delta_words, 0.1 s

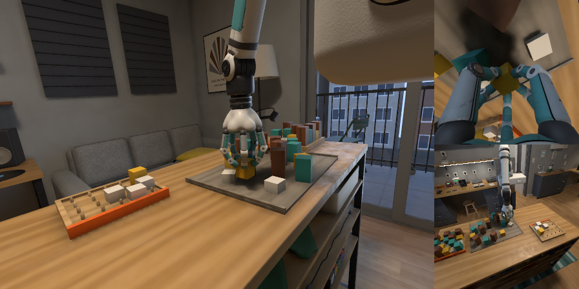R 63 178 556, 0 100 0, -65 0 -76, 38, tips 0 -29 146, 26 -8 146, 14 22 146, -14 22 146, -25 -8 146. Base. Camera 257, -2 22 98, 100 8 0

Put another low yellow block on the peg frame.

R up 56 near 1 tipaway 0 close 15t500511495i486505493m494487494r505489494l513504494 B500500500
